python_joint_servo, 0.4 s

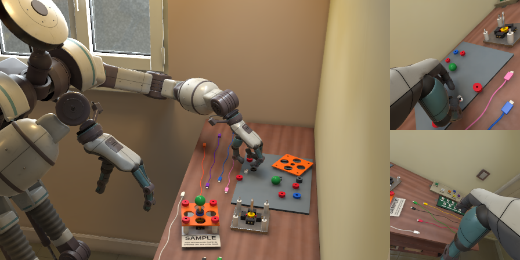R joints 83 65 -30 126 -113 98 -135, 618 -331 319, 0 0 -100, 100 0 0, 119, tips 21 -14 152, 30 130 154, 6 130 155. L joints 55 62 -31 109 52 -67 26, 718 390 43, 0 0 -100, -99 12 0, 11, tips 24 -36 133, 26 -81 135, 8 -54 93. Torso joints 466. Base. Camera 1216 -1279 1059, -35 82 -45, 92 40 1
right.servo_j([1.445, 1.143, -0.523, 2.196, -1.964, 1.708, -2.355])
right.gripper.move(0.119)
right.move_thumb(0.021, -0.014, 0.152)
right.move_index(0.030, 0.130, 0.154)
right.move_middle(0.006, 0.130, 0.155)
left.servo_j([0.966, 1.079, -0.533, 1.901, 0.912, -1.167, 0.458])
left.gripper.move(0.011)
left.move_thumb(0.024, -0.036, 0.133)
left.move_index(0.026, -0.081, 0.135)
left.move_middle(0.008, -0.054, 0.093)
torso.move(0.466)
base.move(0.000, 0.000, 0.000)

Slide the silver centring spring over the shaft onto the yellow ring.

left.servo_j([0.944, 1.067, -0.541, 1.886, 0.890, -1.140, 0.457])
left.move_middle(0.008, -0.054, 0.092)
